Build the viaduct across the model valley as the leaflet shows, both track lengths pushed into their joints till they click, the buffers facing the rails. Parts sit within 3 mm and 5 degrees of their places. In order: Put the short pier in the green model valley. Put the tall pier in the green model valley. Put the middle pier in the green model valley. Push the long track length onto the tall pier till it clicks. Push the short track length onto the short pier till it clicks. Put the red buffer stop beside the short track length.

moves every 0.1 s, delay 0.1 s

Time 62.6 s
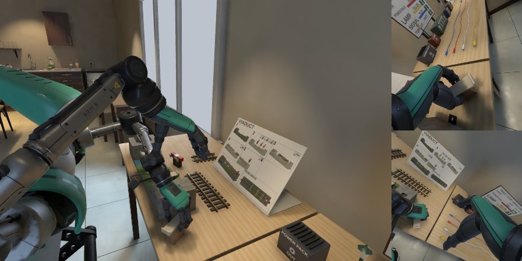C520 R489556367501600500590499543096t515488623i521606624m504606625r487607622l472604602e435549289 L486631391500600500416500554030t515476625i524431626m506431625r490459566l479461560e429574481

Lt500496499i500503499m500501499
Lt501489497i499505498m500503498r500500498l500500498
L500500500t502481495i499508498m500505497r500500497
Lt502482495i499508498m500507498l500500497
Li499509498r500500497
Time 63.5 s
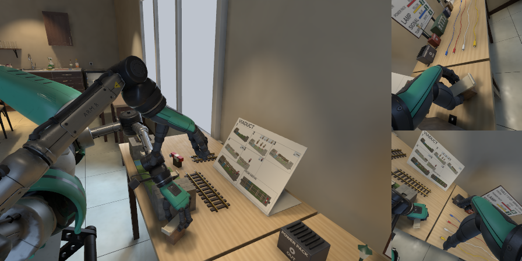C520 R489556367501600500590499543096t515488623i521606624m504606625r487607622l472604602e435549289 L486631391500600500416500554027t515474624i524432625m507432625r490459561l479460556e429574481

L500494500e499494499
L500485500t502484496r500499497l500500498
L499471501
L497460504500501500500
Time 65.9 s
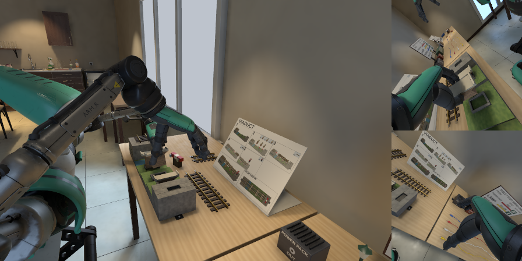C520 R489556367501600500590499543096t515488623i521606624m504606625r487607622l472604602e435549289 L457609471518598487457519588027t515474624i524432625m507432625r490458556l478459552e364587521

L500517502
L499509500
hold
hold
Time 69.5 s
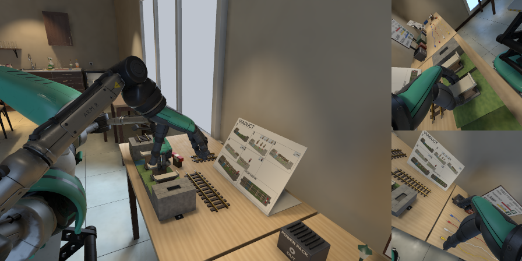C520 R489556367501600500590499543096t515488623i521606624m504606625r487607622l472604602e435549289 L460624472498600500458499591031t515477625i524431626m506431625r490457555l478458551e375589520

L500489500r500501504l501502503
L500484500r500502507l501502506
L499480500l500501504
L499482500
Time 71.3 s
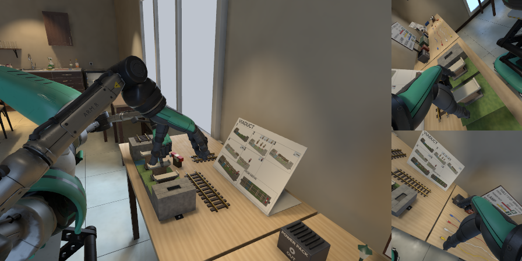C520 R489556367501600500590499543096t515488623i521606624m504606625r487607622l472604602e435549289 L460615472499600500458499591070t515511623i516396625m506456579r490460566l479461560e377586520

Lm500500496
Lt500498501i500502501
L503498501500497500500t500498501i500501501
L509495502500492500500t500499500
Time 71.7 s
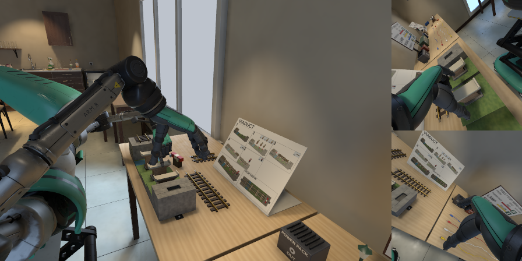C520 R489556367501600500590499543096t515488623i521606624m504606625r487607622l472604602e435549289 L460615472498600500458499591071t515512623i515395624m506456575r490460566l479461560e377586520

L515491503500487500500t500499500i500502500
L520488504500483500500t500497501i500501500
L522487503500481499500i500501500
L523488503500481499500t500497501
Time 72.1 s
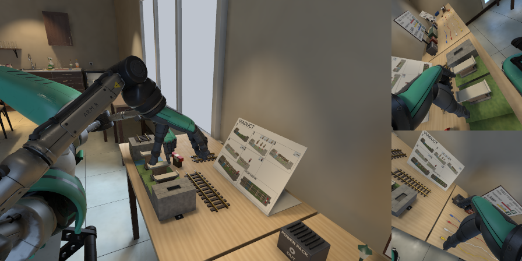C520 R489556367501600500590499543096t515488623i521606624m504606625r487607622l472604602e435549289 L466611473498600500441499581066t515509624i515401626m506456575r490460566l479461560e379585520

L523489503500481500500t500496501i500499500e508490498
L523490503500481500500t500491502i500504501m500501498r500500498l500500498
L524492502500480499500t500499500i500498499m500501500r500501500l500500499
L524495501501480499500t500496501i500502501m500500499r500500499
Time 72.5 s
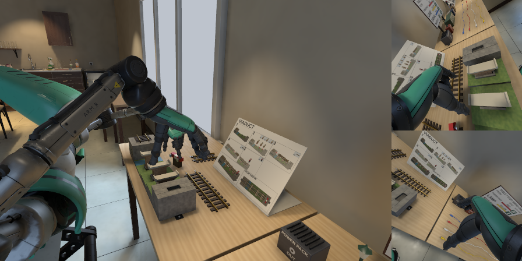C520 R489556367501600500590499543096t515488623i521606624m504606625r487607622l472604602e435549289 L476607474498600499422499562058t515503626i515404627m506456574r490460565l479461559e383582518

L525497500501481499500t500503499i500496499m500500501r500500501l500500501
L525500499500481500500i500499500
L525503496500481500500t500497501i500505501m500500499r500500499l500500499
L526507495501480499500t500501499i500500499m500499500r500500501l500500501
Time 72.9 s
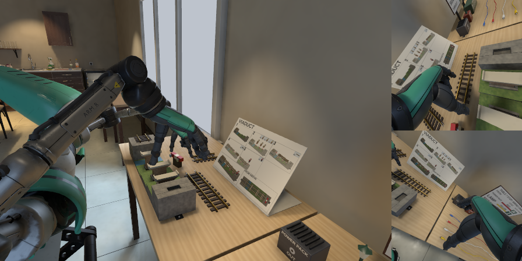C520 R489556367501600500590499543096t515488623i521606624m504606625r487607622l472604602e435549289 L486606474499600499408499539060t515504625i515402626m506457574r490460566l479461559e389579516

L526511493501480499500t500498499i500500499m500499500r500500501
L526515491500480500500t500501499i500500499m500500501r500500501l500500501
L525517489500481500500t500498499i500504499
L525520488501481499500t500499500i500501500e523496487
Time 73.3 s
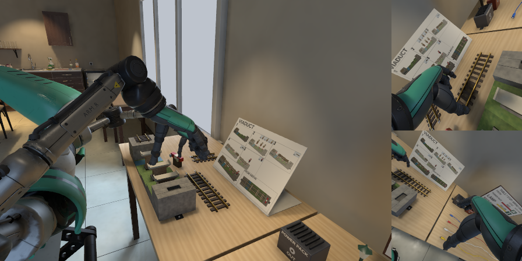C520 R489556367501600500590499543096t515488623i521606624m504606625r487607622l472604602e435549289 L497611471499600499401499512057t515503625i515405626m506456574r490460567l478461560e398578513

L523521486501480499500t500493501i500505501m500500499r500500499l501500499
L522521484501480499500t500498500i500501500m500501500l501500500
L520522483501481500500t500496500i500506500m500500499
L520523483501481500500t500491500i500510500m500500497r500500497l500499498
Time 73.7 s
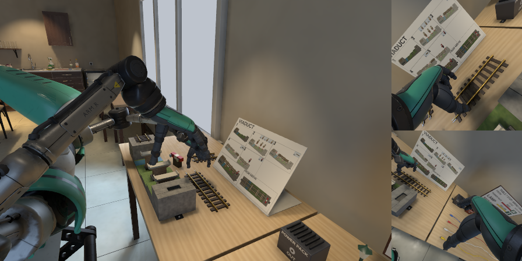C520 R489556367501600500590499543096t515488623i521606624m504606625r487607622l472604602e435549289 L506620465500600499401500484050t515498625i515409626m506457574r490460566l479461559e408577506

L518526483500481500500t500483500i500518500m500500497l500500497
L516529483500482499500t500503500i500495500m500500501r500500501l500500501
L511528487501487499500r500500502l500500502
L506523493501493500500t500511499l500500502
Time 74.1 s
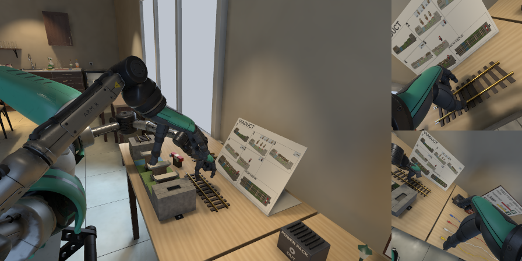C520 R489556367501600500590499543096t515488623i521606624m504606625r487607622l472604602e435549289 L513631457500600499408500460040t515491625i515416626m506457573r490460565l479461559e418580497

L501515498
L500508500e501500499
hold
hold
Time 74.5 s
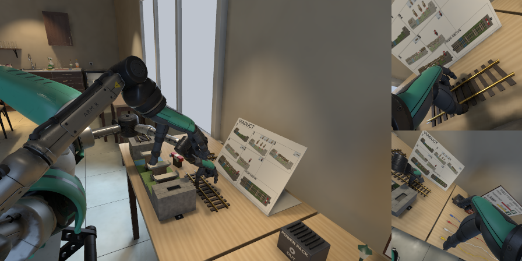C520 R489556367501600500590499543096t515488623i521606624m504606625r487607622l472604602e435549289 L514636457500600500410500457051t515498624i515408626m506456574r490460566l479461560e421583494

hold
L499500500
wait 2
L500501500
L501506499
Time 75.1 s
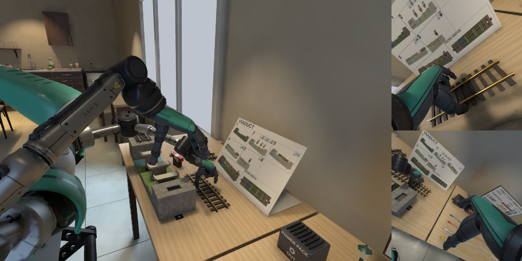C520 R489556367501600500590499543096t515488623i521606624m504606625r487607622l472604602e435549289 L514636456500600500410500457051t515498624i515408626m506456574r490460566l479461560e421582494

L501512498
L501516498
L500515500
L500509500
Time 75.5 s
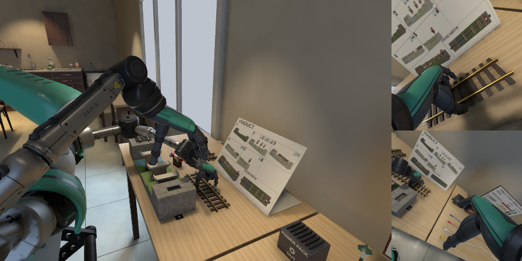C520 R489556367501600500590499543096t515488623i521606624m504606625r487607622l472604602e435549289 L514640456500600500410500457051t515498624i515408626m506456574r490460566l479461560e422584494

hold
hold
Lt500496500i500501499
Lt500494500i500503499
Lt500494500i500504500
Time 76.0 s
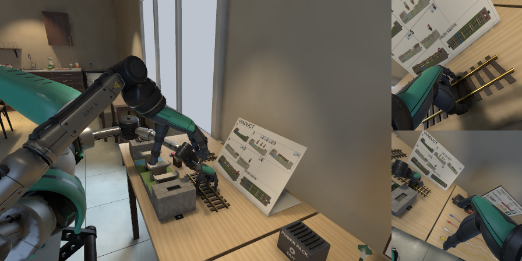C520 R489556367501600500590499543096t515488623i521606624m504606625r487607622l472604602e435549289 L514643456500600500410500457051t515498624i515408626m506456574r490460566l479461560e422585494

Lt500494500i500507500
Lt500495500i500507500
Lt500495500
Lt500495500i500506500
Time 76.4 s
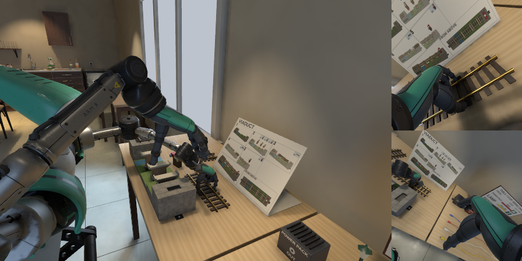C520 R489556367501600500590499543096t515488623i521606624m504606625r487607622l472604602e435549289 L514643456500600500410500457040t515491624i515415625m506456574r490460566l479461560e422585494

Li500506500
Lt500497500
Lt500501500i500505500
Lt500498500i500503500
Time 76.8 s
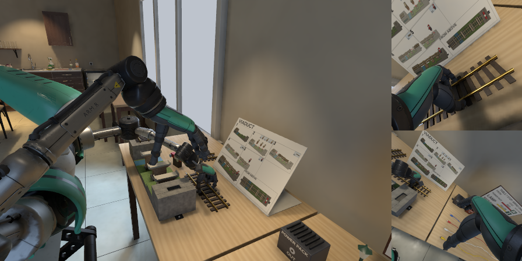C520 R489556367501600500590499543096t515488623i521606624m504606625r487607622l472604602e435549289 L514643456500600500410500457034t515487624i515421625m506456574r490460566l479461560e422585494

Lt501490499i501510499m500500498r500500498l500500498
Lt501482498i501516498m500500497r500500497l501500497
Lt502481497i502517497m500500497
Lt502480497i502519497m500500497r500500497l501499497
Lm500500497r500500497
Lt501480497m500500497l500500498
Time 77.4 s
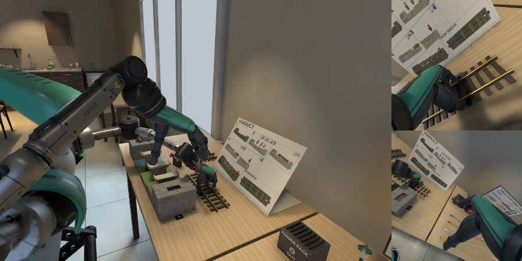C520 R489556367501600500590499543096t515488623i521606624m504606625r487607622l472604602e435549289 L514643456500600500410500457031t515485624i515423625m506456571r490460563l479461556e422585494

Lm500500497r500500497l500500498
hold
Lm500500497r500499497l500499498
L500495500
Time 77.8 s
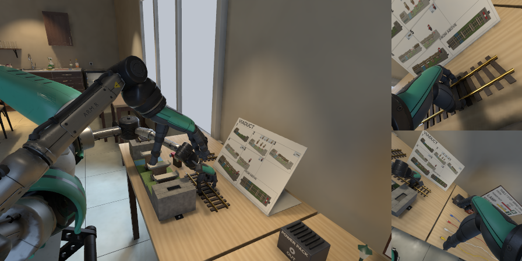C520 R489556367501600500590499543096t515488623i521606624m504606625r487607622l472604602e435549289 L514643456500600500410500457031t515485624i515423625m506456567r490460559l479460554e422585494

L500485500m500500497l500499498
L499470501m500499498r499499499
L497456501e497479501
L492447503e493474504
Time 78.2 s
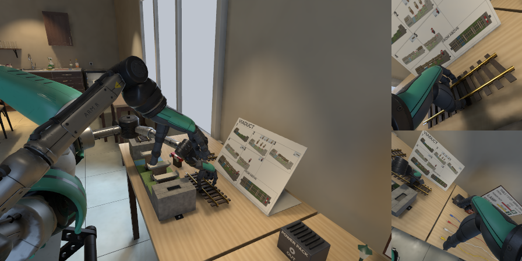C520 R489557367501600500590499543096t515488623i521606624m504606625r487607622l472604602e435549289 L514637456500600500410500457031t515485624i515423625m506456564r490459557l478459552e421583494

L485444507501501500500i502520496r500499499l500499499e487474509
L475450514502501501500e482478514
L465457519503501502500e473480520
L457466523504501503500
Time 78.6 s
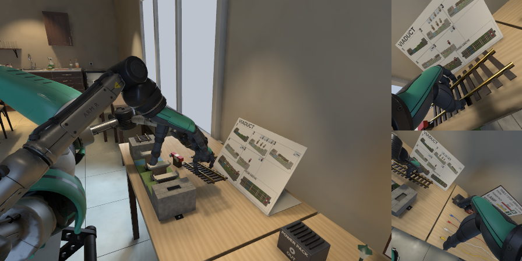C520 R489557367501600500590499543096t515488623i521606624m504606625r487607622l472604602e435549289 L507614460500600502409501458031t515485624i515423625m506455563r490458556l478458551e414572500

L453473526504502503500
L450481527504502503500
L448488528504501503500
L447494528505501503500e453500522
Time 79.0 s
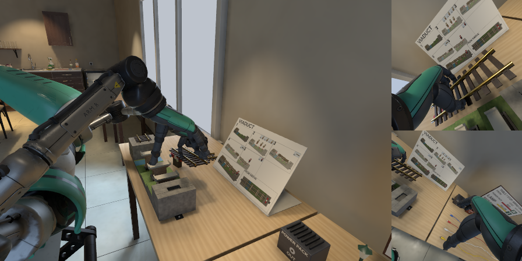C520 R489556367501600500590499543096t515488623i521606624m504606625r487607622l472604602e435549289 L491605470498600507409501459031t515485624i515423625m506455563r490458556l478458551e402569508

L447498528505500503500e451501519
L447503527504499503500
L447506527504498503500
L449509527504498503500
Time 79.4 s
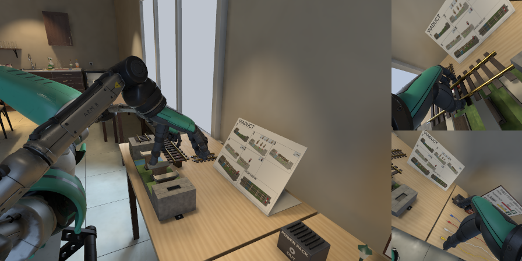C520 R489556367501600500590499543096t515488623i521606624m504606625r487607622l472604602e435549289 L470604482496599513409501460031t515485624i515423625m506455563r490458556l478458551e383571517

L453510525504498503500
L464511519503498503500
L477512512
L489511506
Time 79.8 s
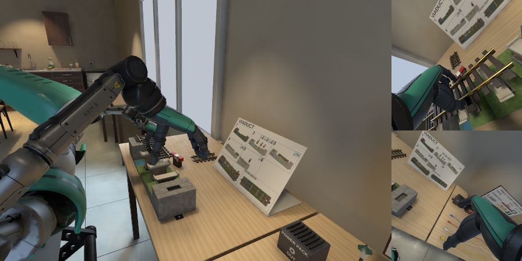C520 R489556367501600500590499543096t515488623i521606624m504606625r487607622l472604602e435549289 L452608492493598518410501457031t515485624i515423625m506455563r490458556l478458551e364576520

L495507503
hold
hold
hold
